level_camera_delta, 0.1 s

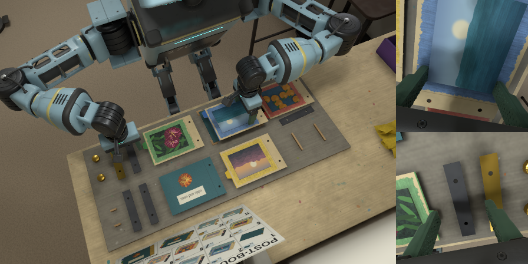R -269 887 386, 1 100 -2, -92 0 -39, 64. L 123 893 535, 1 100 0, -39 1 92, 91. Base. Camera 954, -4 89 45, 100 4 0

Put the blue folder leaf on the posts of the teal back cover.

R500500500 L479503508500500500490 B500500500
